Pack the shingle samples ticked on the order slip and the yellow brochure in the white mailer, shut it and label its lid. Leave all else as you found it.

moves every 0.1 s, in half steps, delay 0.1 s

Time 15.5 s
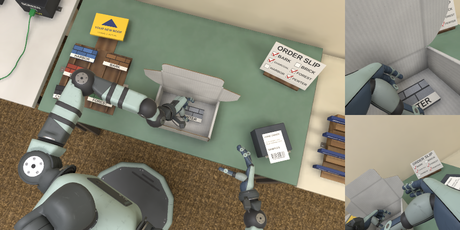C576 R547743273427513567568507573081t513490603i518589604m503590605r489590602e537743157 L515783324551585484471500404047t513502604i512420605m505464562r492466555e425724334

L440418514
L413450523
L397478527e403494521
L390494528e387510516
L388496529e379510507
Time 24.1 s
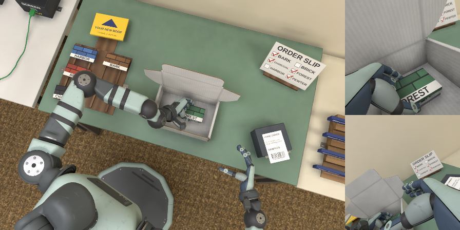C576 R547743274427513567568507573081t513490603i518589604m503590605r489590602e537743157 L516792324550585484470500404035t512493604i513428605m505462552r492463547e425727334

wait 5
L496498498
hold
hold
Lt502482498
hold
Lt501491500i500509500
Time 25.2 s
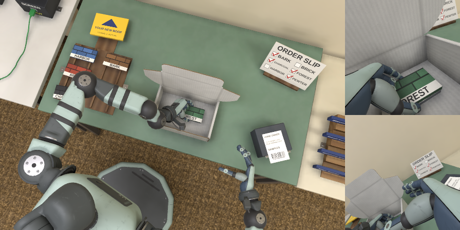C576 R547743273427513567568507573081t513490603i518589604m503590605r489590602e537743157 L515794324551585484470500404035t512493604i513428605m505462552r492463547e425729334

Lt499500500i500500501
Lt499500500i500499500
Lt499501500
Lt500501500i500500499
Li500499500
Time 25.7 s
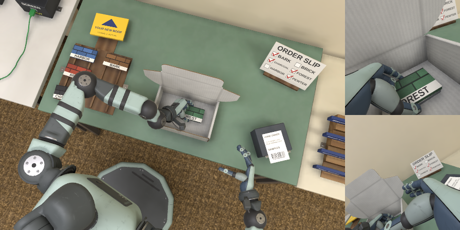C576 R547743273427513567568507573081t513490603i518589604m503590605r489590602e537743157 L515794324551585484470500404038t512495604i512426606m505462552r492463547e425729334

Lt500505500i500495500m500500501
Lt501506500i501494500m500501505r500501504
Lt501505500m500502506
Lt501502500i500498500m500501506r500501504
L497486500m500500505r500501504
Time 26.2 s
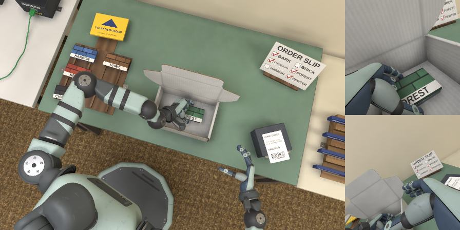C576 R547743273427513567568507573081t513490603i518589604m503590605r489590602e537743157 L515794324551585484470500404046t512501604i513421605m505464557r492464550e425729334

L497464500m500499504r500501504
L497434500r500501504
L496410498
L480402502e488450505
L454412509e461456511
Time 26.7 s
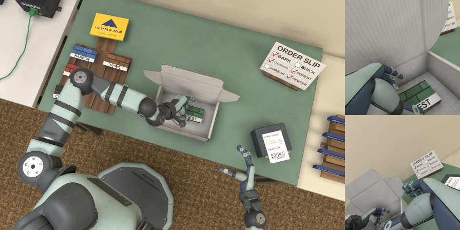C576 R547743273427513567568507573081t513490603i518589604m503590605r489590602e537743157 L515779325551585484470500405047t513501604i513420605m505463562r492466555e425722334

L426438519e435468518
L404466526e414482522
L393488528e396500520
L391496529500500500500
L393498528
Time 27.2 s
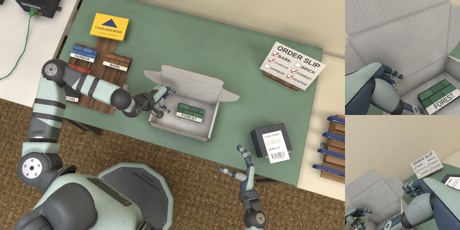C576 R547743274427513567568507573081t513490603i518589604m503590605r489590602e537744157 L494768331551585484470500404047t513501604i513420605m505463562r492466555e406715339

L393496528
L394498532
L395502539
L400508548
L404512555500502500500
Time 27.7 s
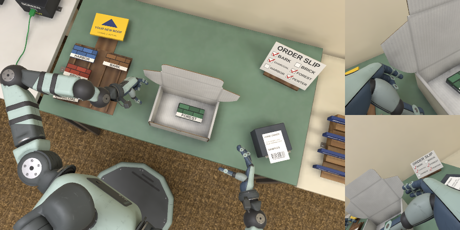C576 R547743273427513567568507573081t513490603i518589604m503590605r489590602e537744157 L470768339551585485471500404047t513501604i513420605m505463562r492466555e373717335

L411514565
L422514577
L433512586
L445512594501502499500
L453510597
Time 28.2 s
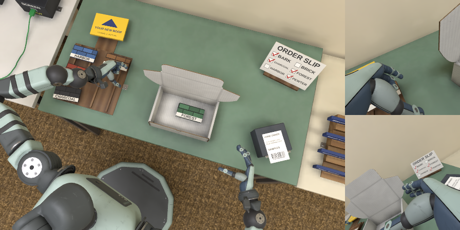C576 R546743273427513567568507573081t513490603i518589604m503590605r489590602e537743157 L447772360550585484470500405047t513501604i513420605m505463562r492466555e350721322

L456510597
L464508582
Re500500500 L470504562e511508509
L483502537
L491502514
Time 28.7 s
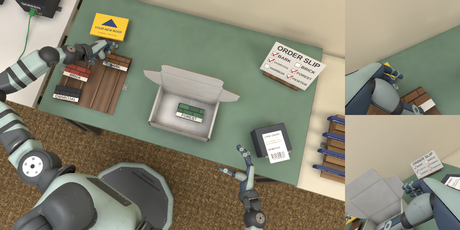C576 R547743274427513567569507572081t513490603i518589604m503590605r489590602e537744157 L438774380551585484469500405047t513501604i513420605m505463562r492466555e351722323

hold
hold
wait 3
L501498499
hold
hold
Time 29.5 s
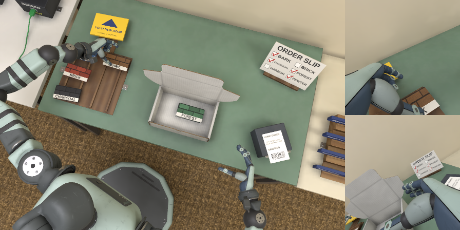C576 R547743274427513567568507573081t513490603i518589604m503590605r489590602e537744157 L438775382550585484469500405047t513501604i513420605m505463562r492466555e351722323

hold
L499516499
L496534498
L494552500
L494558500
L496558498500502500500
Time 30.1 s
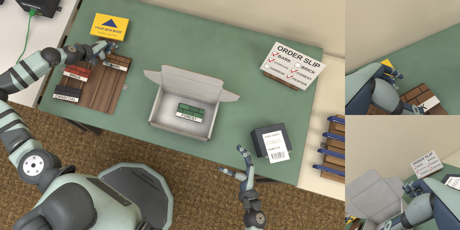C576 R547743274427513567568507573081t513490603i518589604m503590605r489590602e537744157 L437781382550585484469500405047t513501604i513420605m505463562r492466555e352724323

L499548499
L500538500
L500530497
L499516499
hold
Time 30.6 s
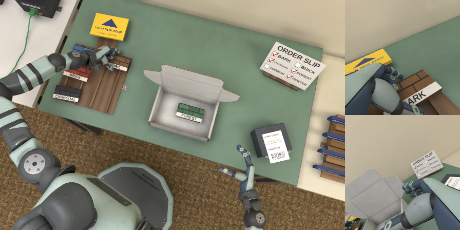C576 R547743274427513567568507573081t513490603i518589604m503590605r489590602e537744157 L437793382550585483468500405047t513501604i513420605m505463562r492466555e353727324

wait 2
Lt500496500i500503500
Lt500493500i500507500
Lt500490500i500510500
Lt500499500i500501500
Lt500495500i500505500r500500499
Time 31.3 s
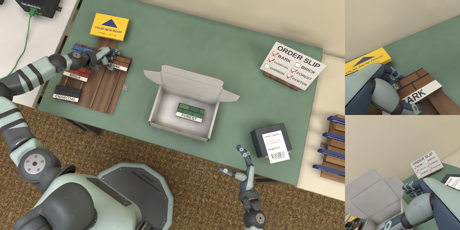C576 R547743274427513567568507573081t513490603i518589604m503590605r489590602e537744157 L437794382550585483468500405040t513497604i513425605m505463562r492466555e354727325

Lt500488500i501511500m500500497r500500497
Lt501482499i502517499
Li501516499
L499486499t501482498i501518498m500500497r500500498
L499462499r500500498
L503434492m500500497r500500498
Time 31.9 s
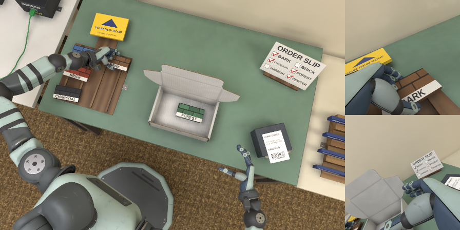C576 R547743274427513567568507573081t513490603i518589604m503590605r489590602e537744157 L437793382550585483468500405035t513493605i513428605m505463558r492466552e353727324

L511414479m500500497r500500498
L525418456
L541440430500498500500m500500498r500500498
L553462410
L559472405500498500500
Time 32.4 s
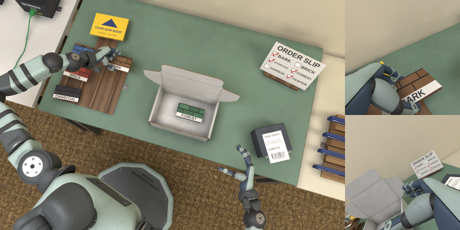C576 R546743274427513567568507573081t513490603i518589604m503590605r489590602e537744157 L443775371551585484469500405035t512493604i512428605m505463554r492466549e350722322

L561474406m500499499r500499499e523498519
L562476408e536496530
L566480409499500501500e556494541
L576482414
L585488427499498501500m500500499r500499499
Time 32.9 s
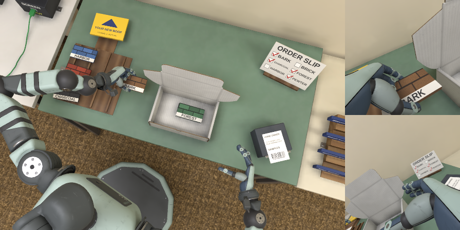C576 R546742274427513567568507573081t513490603i518589604m503590605r489590602e537743157 L460769348551585484470500405035t512493604i512428605m505462553r492465548e358720328

L595490438
L601496448
L604500456e638484526
L605502464e634494513
L605504466e632498501
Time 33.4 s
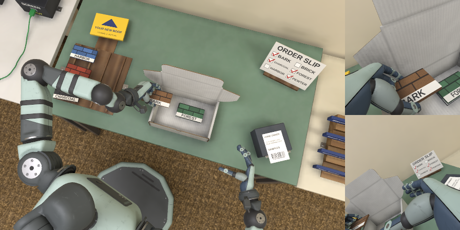C576 R547743274427513567569507572081t513490603i518589604m503590605r489590602e537744157 L485768333550585484471500404035t512493604i512428605m505462552r492464547e390715339

L608504466e626498490
L603504468e615500481
L589504473
L567502479
L539500486
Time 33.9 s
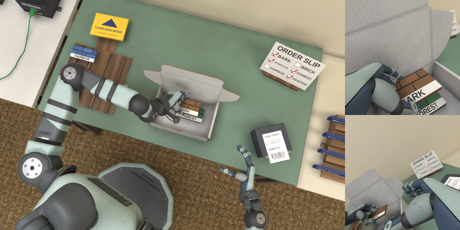C576 R547743273427513567569507572081t513490603i518589604m503590605r489590602e537744157 L512769325550585484471500404035t512493604i512428605m505462552r492464547e421715335

L514498492
hold
L496498501
hold
L497508500
